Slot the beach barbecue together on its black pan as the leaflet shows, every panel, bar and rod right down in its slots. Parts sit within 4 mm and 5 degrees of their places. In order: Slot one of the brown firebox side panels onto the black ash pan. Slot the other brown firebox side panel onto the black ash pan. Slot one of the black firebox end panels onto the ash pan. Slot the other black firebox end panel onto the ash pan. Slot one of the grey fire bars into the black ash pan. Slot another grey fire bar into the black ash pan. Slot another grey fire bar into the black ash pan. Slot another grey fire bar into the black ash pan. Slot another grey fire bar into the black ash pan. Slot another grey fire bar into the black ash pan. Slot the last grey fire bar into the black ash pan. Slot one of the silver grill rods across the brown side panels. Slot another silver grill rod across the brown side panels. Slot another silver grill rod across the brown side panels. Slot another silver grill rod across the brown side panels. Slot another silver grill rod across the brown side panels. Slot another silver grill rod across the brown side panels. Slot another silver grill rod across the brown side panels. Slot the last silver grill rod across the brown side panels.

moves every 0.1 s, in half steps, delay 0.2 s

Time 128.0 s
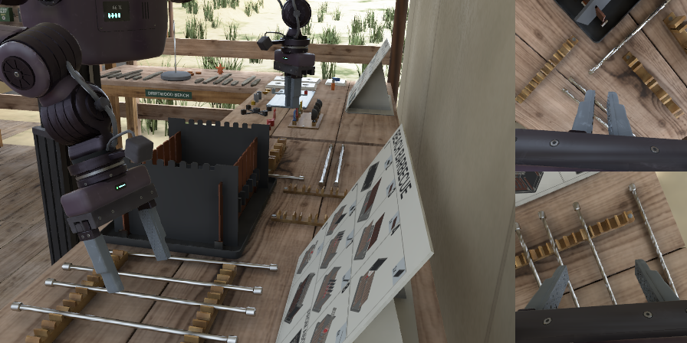C520 R462588388534593483454500411073e368512420 L521567549500600500451500587014e513474618

R450488431503474514500
R462490448503480511500
R473492465501486507500
R486494483499494504500
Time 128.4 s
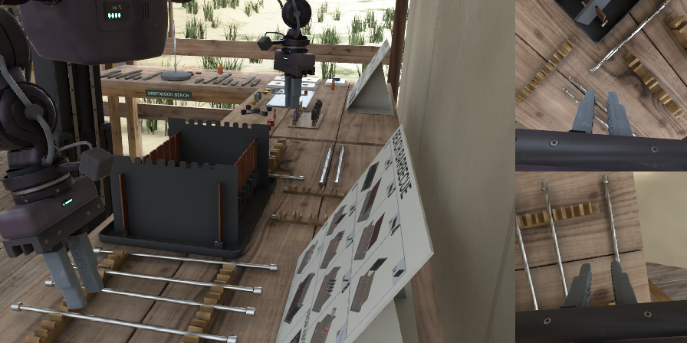C520 R451585371527596493474500403022e373509419 L521567549500600500451500587014e513474618

hold
hold
hold
hold
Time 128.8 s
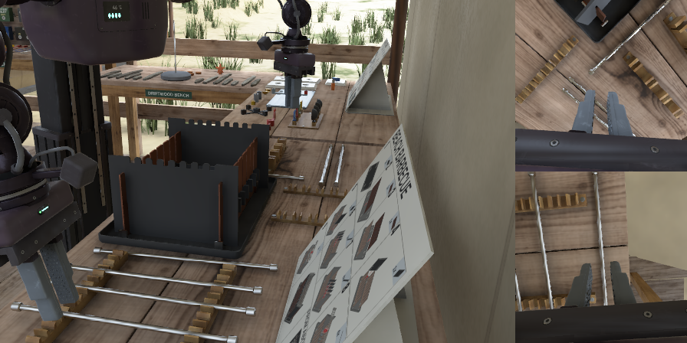C520 R447584366524597495480500402022e377509418 L521567549500600500451500587014e513474618

R499518501
R499540501
R499560504e516516501
R500574503
